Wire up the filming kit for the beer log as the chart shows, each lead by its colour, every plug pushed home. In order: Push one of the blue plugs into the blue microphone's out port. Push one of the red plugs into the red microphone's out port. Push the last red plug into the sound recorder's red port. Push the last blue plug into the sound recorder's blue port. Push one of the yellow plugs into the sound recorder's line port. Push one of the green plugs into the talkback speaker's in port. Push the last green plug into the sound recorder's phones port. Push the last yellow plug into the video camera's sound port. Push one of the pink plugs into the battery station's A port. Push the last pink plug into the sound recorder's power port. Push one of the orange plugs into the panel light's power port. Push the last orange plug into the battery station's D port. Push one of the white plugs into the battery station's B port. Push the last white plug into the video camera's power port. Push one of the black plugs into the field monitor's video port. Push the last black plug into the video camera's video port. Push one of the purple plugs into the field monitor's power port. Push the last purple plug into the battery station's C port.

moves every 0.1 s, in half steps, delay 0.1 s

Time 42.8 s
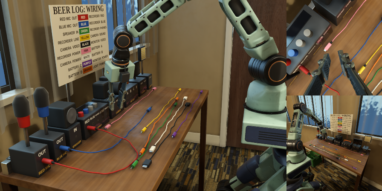C517 R473589520485595528588499548025e558480492

R559504591502560499500
R562512592502560499500
R563518596502562499500
R563520594502560499500
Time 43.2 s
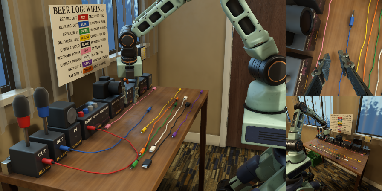C517 R487591540499594533600500504025e559480494

R558520590504556500500
R553518579503550501500
R544514565502542499500
R531510547502530499500
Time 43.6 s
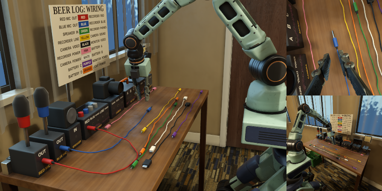C517 R499595559512594531593500463025e554483498

R520508528502518499500
R509502514
R502500504500502500500
hold
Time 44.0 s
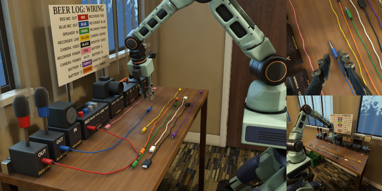C517 R503596565517594530588500452025e552485501

hold
R501514502500492500496
R502532508500486500500
R503548512500482500500
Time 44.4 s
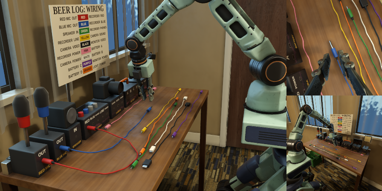C517 R503599565515594531590500456022e552485501

R503558512500480500500
R501552506500486500500
R501538502500494500500
R500520500
